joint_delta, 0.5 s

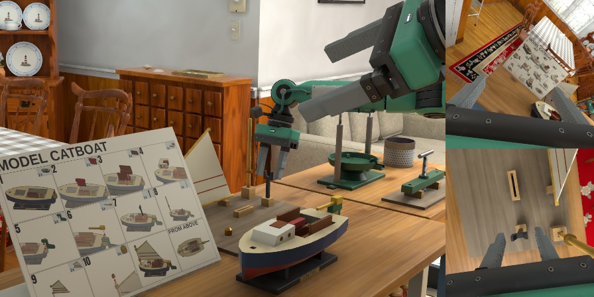R joints 44 62 -40 67 -95 81 -66, 622 -583 98, 15 27 -95, 87 -49 0, 48. L joints 15 63 22 144 73 -75 -127, 466 317 450, 83 -36 -43, -17 -89 42, 110. Torso joints 731. Camera 450 995 527, 18 -96 -23, -98 -19 2

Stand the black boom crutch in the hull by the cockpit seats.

R500499499498500500499461
